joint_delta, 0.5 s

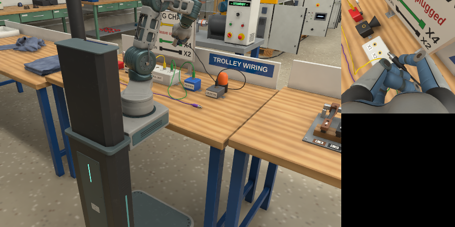R joints -34 53 12 102 -54 38 107, 631 188 1089, 37 55 -75, 27 -83 -49, 0, tips 0 22 127, 15 0 156, 0 -18 95, -15 0 156. Torso joints 595. Base. Camera -719 -719 1468, 73 51 -46, 58 -82 0

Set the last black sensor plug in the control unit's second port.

R335623352655638383061500t500506493i483501490m500494502r516500491 B500500500
